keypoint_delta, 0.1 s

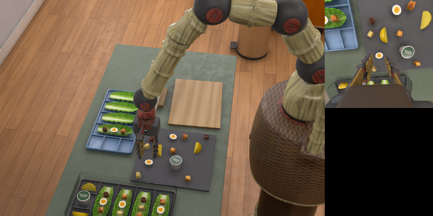R -64 1379 1208, 1 100 0, 97 0 -23, 39. Base. Camera 2316, 0 69 73, 100 1 0

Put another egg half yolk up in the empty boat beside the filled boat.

R500516501500499494502499506 B500500500
